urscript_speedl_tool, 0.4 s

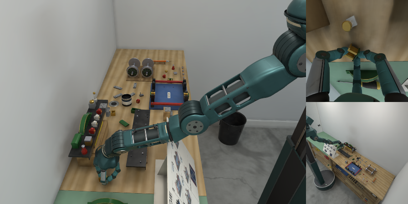R -181 832 623, -9 99 -11, 79 0 -61, 19, tips 0 -34 152, 9 5 150, -8 5 151. Base. Camera 854, 1 58 82, 100 -1 0

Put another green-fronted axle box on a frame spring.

speedl(in_tool([-0.001, -0.001, -0.055, 0.00, 0.00, 0.00]), a=5)
rq_move(250)
set_thumb([0.000, 0.000, 0.000])
set_index([-0.005, -0.004, -0.005])
set_middle([0.002, 0.000, -0.004])
set_base([0.000, 0.000, 0.000])
